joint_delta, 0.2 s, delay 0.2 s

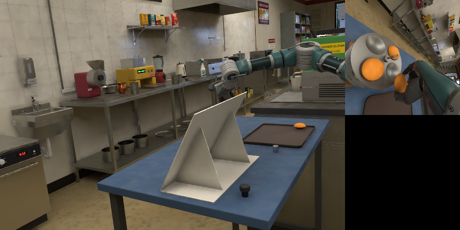R joints 112 38 -116 77 -113 87 -117, 655 -306 159, -21 -32 -92, 85 -53 -1, 32, tips 15 14 124, 15 79 125, 7 43 68, -10 41 61, -21 40 55. Torso joints 634. Base. Camera 63 1018 440, 56 -80 -20, -83 -55 -9

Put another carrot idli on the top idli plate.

R467446508402501464461485t501505500i500496500m500500500r500500500l500500500
